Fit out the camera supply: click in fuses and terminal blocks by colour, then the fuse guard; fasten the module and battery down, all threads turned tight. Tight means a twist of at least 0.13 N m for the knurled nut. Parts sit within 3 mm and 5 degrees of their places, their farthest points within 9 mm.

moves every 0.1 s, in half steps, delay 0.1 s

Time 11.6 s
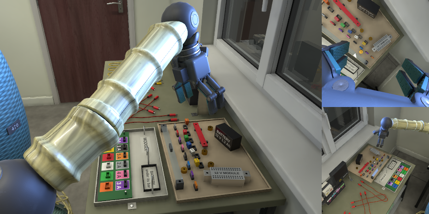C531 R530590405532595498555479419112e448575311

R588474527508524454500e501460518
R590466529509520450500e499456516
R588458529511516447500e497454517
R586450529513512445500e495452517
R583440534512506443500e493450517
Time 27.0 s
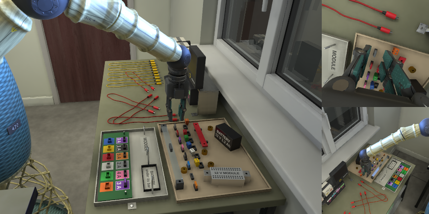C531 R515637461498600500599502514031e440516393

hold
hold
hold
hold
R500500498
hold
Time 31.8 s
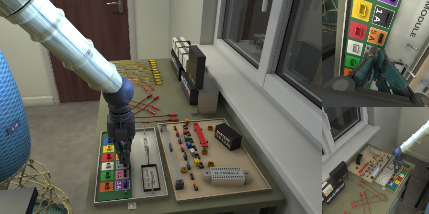C531 R470641409499600500599501513004e413491358

R500512498
R502514500
R500516500
R500520500
R500530500
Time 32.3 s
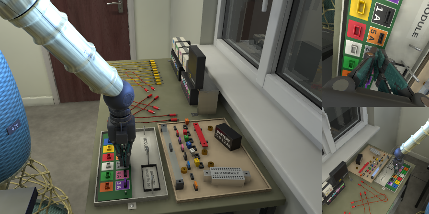C531 R470644409499600500599501513004e415492358

R500536500
R500534500
hold
hold
R500518500
R500504500
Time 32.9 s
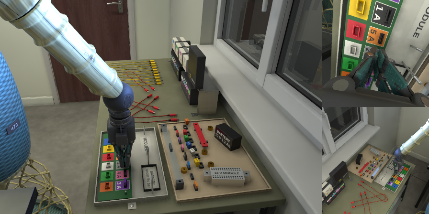C531 R470645408499600500599501513004e416493359

R500500500
R500496500
hold
hold
R500496500500500500510
hold
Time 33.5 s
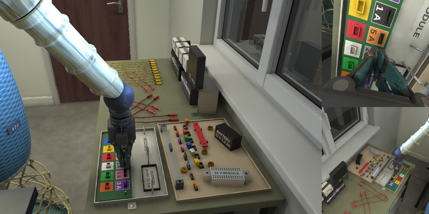C531 R470645408499600500599501513004e415493359

hold
hold
R498490500
R498470500
R508448497
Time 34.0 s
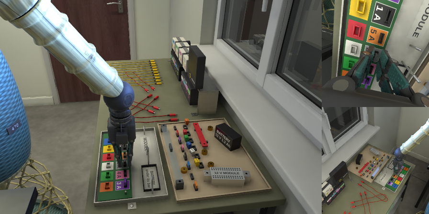C531 R470644408499600500599501513016e414492358

R525430490
R549438479500500500503
R574462469
R591486462500498502503
R596498459
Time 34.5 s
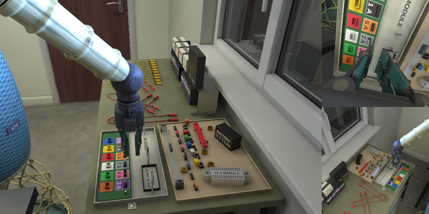C531 R480629404499600500599501513019e410491350

R596500459500500500503e544542474
R595500461e543542478
R595500461498498498503e542542484
R596502459
R594506459
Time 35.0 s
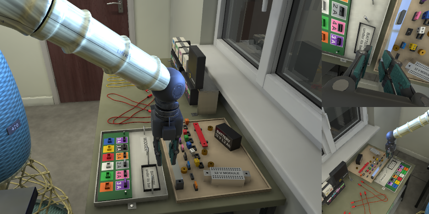C531 R506629393498600500599502514028e422503342

R591516462
R570528471
R538538485
R513532496500500498503
R502514500
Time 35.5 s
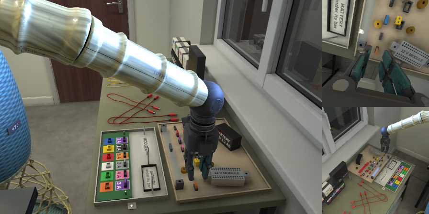C531 R526635384497600500599503514028e433515341

hold
hold
hold
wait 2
R500500500
R500504502500500500484
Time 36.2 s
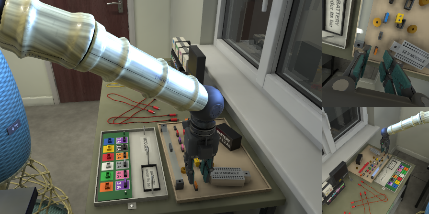C531 R526636384498600500599502514031e434515341

R501518504
R499530506
R499534504
R500530502
R500522500
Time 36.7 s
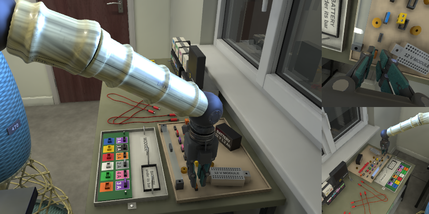C531 R526642385498600500599502514015e436518342

R500516500
R500510500
R500506500
hold
R500500500500500500485
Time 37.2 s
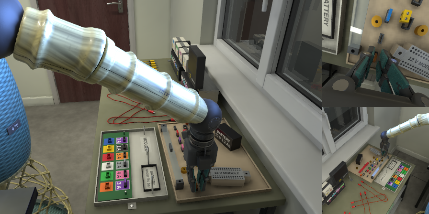C531 R526646385498600500599502514015e438520343

hold
hold
hold
hold
hold
R498478502
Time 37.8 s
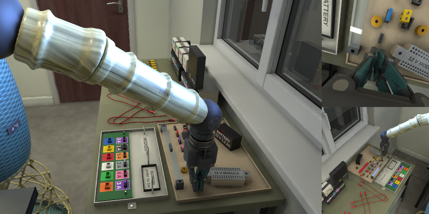C531 R526646385498600500599502514004e438520343

R498452502
R493424505
R482412511
R452430529500500500500e455450498
R425460546
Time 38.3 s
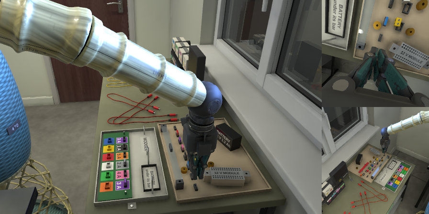C531 R525632386499600500599501514004e432512342

R410484552
R407494557
R405500557500502502500
R405502557
R407502557
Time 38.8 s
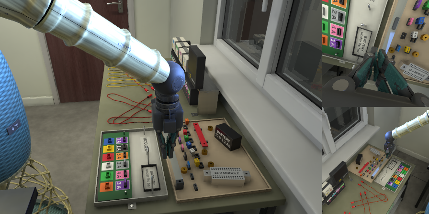C531 R502626400499600500599501514004e419499347

R407502557
R407504557
R408510555
R423536546
R443560534
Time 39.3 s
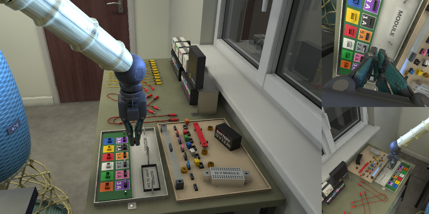C531 R477627415499600500599501513004e409489357

R473566519
R491554506
R498530500
hold
hold
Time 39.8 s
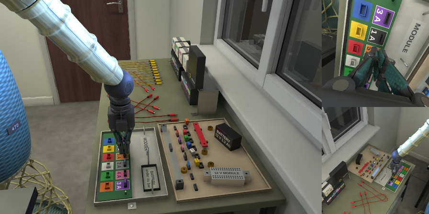C531 R469641420498600500599502513004e414491366

R500500500500502500500
hold
R500502500
R500506500
R502510500
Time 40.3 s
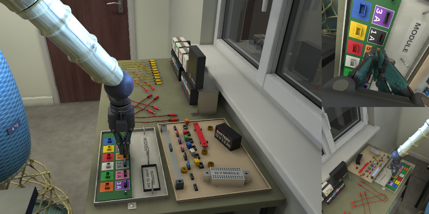C531 R469641420498600500599502512004e415491366

R502512500
R500514500
R500518500
R500528500
R500538500
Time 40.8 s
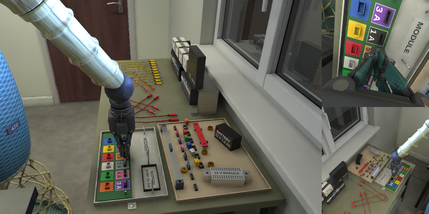C531 R469644419498600500599502512004e416492367

R500538500
R502502500
hold
hold
hold
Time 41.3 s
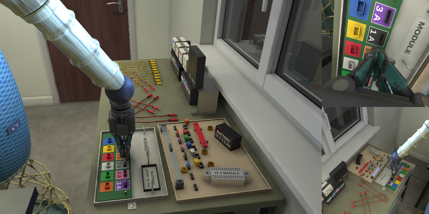C531 R469644419498600500599502512004e417493367

hold
hold
R502504500500500498500
R502502500
R502500500
hold
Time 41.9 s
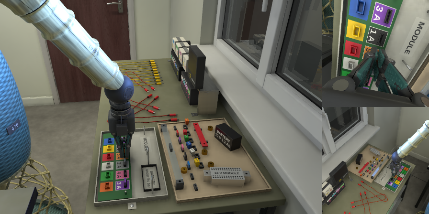C531 R469644419498600500599501512004e416492367

hold
R502500500500498498510
hold
hold
hold
R498488502
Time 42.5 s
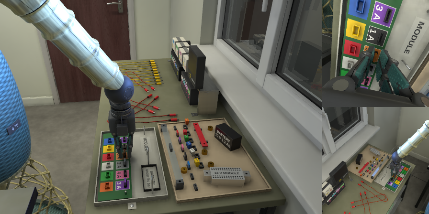C531 R469644419499600500599501513016e416492367

R500468500
R510446500
R530430499
R560438497500500500504
R587466497
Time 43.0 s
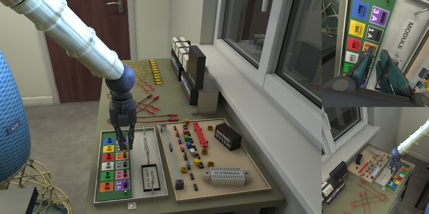C531 R472634419500600500599500513016e412489363

R603488498500500502508
R607498497
R607500495498498498503
R607500495
R605506498500500498503
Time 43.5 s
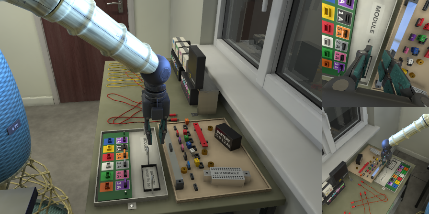C531 R499629418498600500599502514028e423499361

R603516498
R581526498
R547538500500498498500
R518534499
R504518499
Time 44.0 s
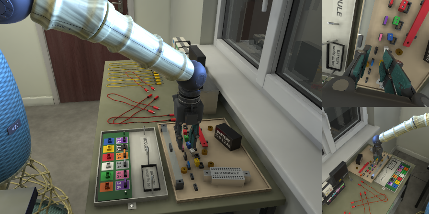C531 R521634417498600500599502515031e436512363

hold
hold
hold
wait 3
R498500502
hold
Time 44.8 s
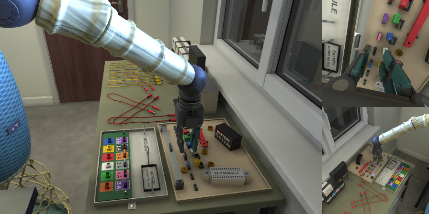C531 R522637417499600500599501515031e437513364

hold
hold
R500500500500500500478
hold
hold
hold
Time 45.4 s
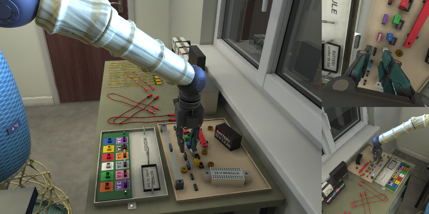C531 R522637417499600500599501515017e437513364

hold
hold
R500504500
R498516498
R498526498
R500528500
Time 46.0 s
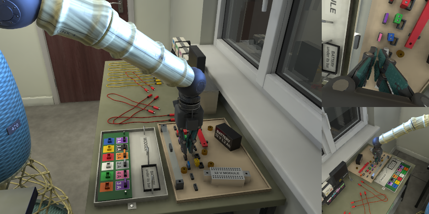C531 R522639417499600500599501515007e438513364

R500524502
R500522500
R500518500
R500514500
R500512500
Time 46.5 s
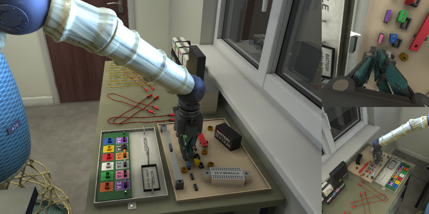C531 R522644417499600500599501515007e440516365

R500514500
R500514500500500500493
hold
hold
hold
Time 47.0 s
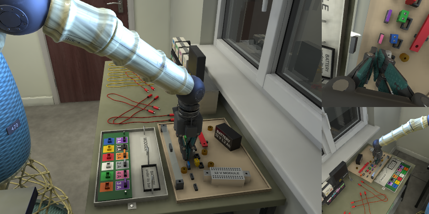C531 R522645417499600500599501515004e440516365

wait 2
R502490500
R500464500
R494428501
R483406505e462456482
R453422512e455448486
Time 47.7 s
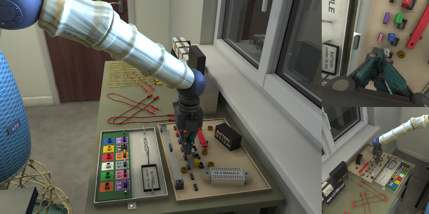C531 R521637417499600500599501515000e437512364

R457464510e469466495
R481492505
R500502502500502502500
hold
hold
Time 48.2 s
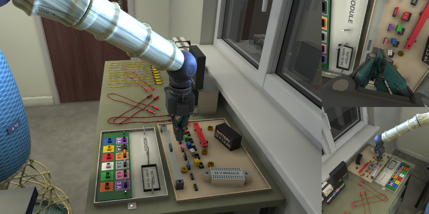C531 R515627419499600500599501514000e430505362

R509500503500494500510
R519504503500488500522
R531510505500480500500
R540512507500474500515
R544518508500472500500
